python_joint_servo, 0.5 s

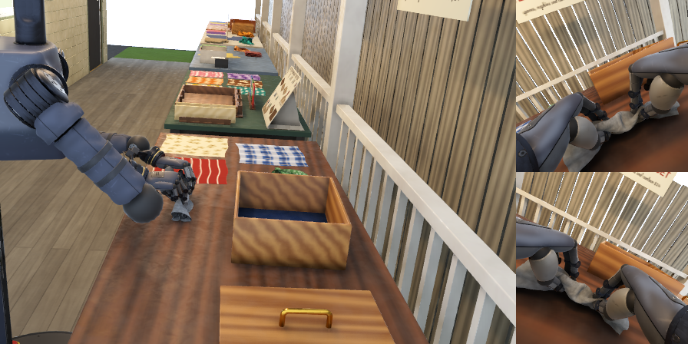R joints 43 10 -97 106 -25 -104 110, 446 50 45, 52 10 -85, 83 -27 48, 0, tips 16 36 125, 24 48 125, 7 47 126, -11 43 56, -22 42 51. L joints -2 38 -25 116 36 -27 14, 477 124 41, 30 -44 -85, -83 32 -46, 5, tips 14 -33 125, 24 -57 126, 5 -50 125, -10 -43 55, -22 -42 50. Torso joints 694. Base. Camera 152 -1453 686, 32 89 -33, 95 -31 8
right.servo_j([0.755, 0.177, -1.701, 1.858, -0.436, -1.807, 1.921])
right.gripper.move(0.000)
right.move_thumb(0.016, 0.036, 0.125)
right.move_index(0.024, 0.048, 0.125)
right.move_middle(0.007, 0.047, 0.126)
right.move_ring(-0.011, 0.043, 0.056)
right.move_little(-0.022, 0.042, 0.051)
left.servo_j([-0.040, 0.672, -0.441, 2.016, 0.628, -0.474, 0.237])
left.gripper.move(0.005)
left.move_thumb(0.014, -0.033, 0.125)
left.move_index(0.024, -0.057, 0.126)
left.move_middle(0.005, -0.050, 0.125)
left.move_ring(-0.010, -0.043, 0.055)
left.move_little(-0.022, -0.042, 0.050)
torso.move(0.694)
base.move(0.000, 0.000, 0.000)

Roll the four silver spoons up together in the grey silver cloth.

right.servo_j([0.725, 0.162, -1.688, 1.873, -0.373, -1.813, 1.936])
right.move_thumb(0.017, 0.052, 0.120)
right.move_index(0.021, 0.041, 0.122)
right.move_middle(0.005, 0.040, 0.122)
right.move_little(-0.021, 0.042, 0.051)
left.servo_j([-0.081, 0.690, -0.421, 2.063, 0.605, -0.573, 0.275])
left.gripper.move(0.000)
left.move_thumb(0.017, -0.054, 0.118)
left.move_index(0.022, -0.046, 0.122)
left.move_middle(0.005, -0.042, 0.121)
left.move_little(-0.022, -0.042, 0.051)
